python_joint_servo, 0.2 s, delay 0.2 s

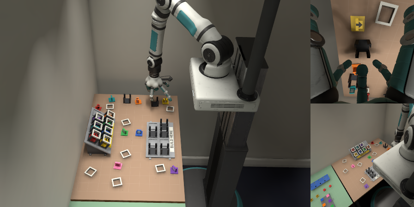R joints 45 59 116 1 6 -88, 342 -283 926, 0 0 -100, 75 66 0, 101, tips 0 -119 127, 111 -36 129, 22 30 147, 12 -17 93, -35 -12 147. Torso joints 961. Base. Camera 361 1300 2219, -1 -76 -65, -100 0 3
arm.servo_j([0.788, 1.027, 2.020, 0.014, 0.097, -1.529])
arm.gripper.move(0.101)
arm.move_thumb(0.000, -0.119, 0.127)
arm.move_index(0.111, -0.036, 0.129)
arm.move_middle(0.022, 0.030, 0.147)
arm.move_ring(0.012, -0.017, 0.093)
arm.move_little(-0.035, -0.012, 0.147)
torso.move(0.961)
base.move(0.000, 0.000, 0.000)

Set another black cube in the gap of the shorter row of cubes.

arm.servo_j([0.783, 1.025, 2.026, 0.006, 0.092, -1.516])
arm.move_middle(0.022, 0.029, 0.147)
